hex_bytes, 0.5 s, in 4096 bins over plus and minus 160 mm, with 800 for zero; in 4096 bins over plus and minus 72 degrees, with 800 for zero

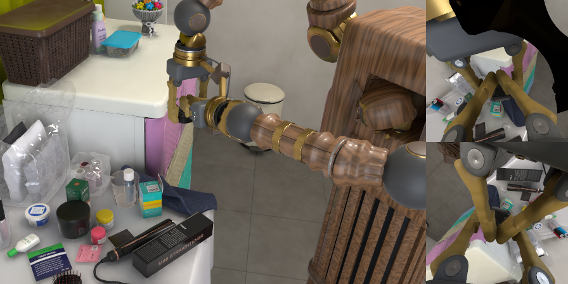R -25 464 875, -1 100 0, -84 -1 -54, 52. L -24 441 874, -52 25 81, 84 0 54, 0. Camera 759, 4 52 85, 100 -7 0

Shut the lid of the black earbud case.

8008008008008008009998C1802705800800800FFC
